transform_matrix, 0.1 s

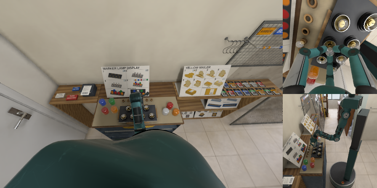R 413 219 94, 0 0 -100, -91 -40 0, 18, tips 0 -18 151, 15 9 151, -15 8 151. Base. Head 25 55. Camera 95 31 801, 51 25 -82, 43 -90 0
matrix: 0.405 -0.914 -0.002 0.413 -0.914 -0.405 0.004 0.219 -0.005 0.001 -1.000 0.094; gripper: 0.018; thumb: 0.000 -0.018 0.151; index: 0.015 0.009 0.151; middle: -0.015 0.008 0.151
base: 0.000 0.000 0.000
head: 0.445 0.965

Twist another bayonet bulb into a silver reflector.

matrix: 0.404 -0.915 -0.003 0.414 -0.915 -0.404 0.004 0.218 -0.005 0.001 -1.000 0.090; gripper: 0.004; thumb: 0.000 0.001 0.142; index: -0.007 -0.006 0.136; middle: 0.007 -0.006 0.136
head: 0.443 0.965
